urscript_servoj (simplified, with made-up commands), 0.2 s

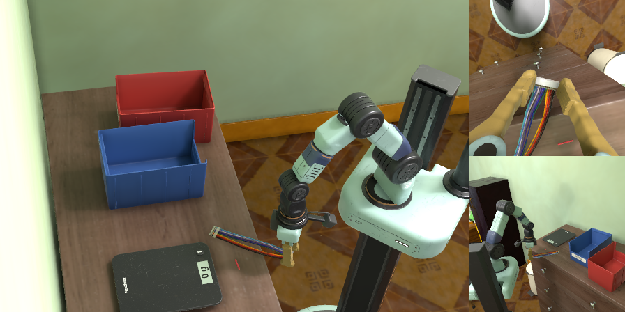R joints 34 29 120 6 35 -144, 270 -127 964, -2 9 -100, 97 25 0, 30. Torso joints 810. Camera 1314 228 2385, -62 -31 -72, -51 85 7
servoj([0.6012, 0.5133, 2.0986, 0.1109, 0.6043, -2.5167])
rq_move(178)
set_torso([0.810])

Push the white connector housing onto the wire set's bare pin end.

servoj([0.6042, 0.5165, 2.0925, 0.1104, 0.6070, -2.5192])
rq_move(193)
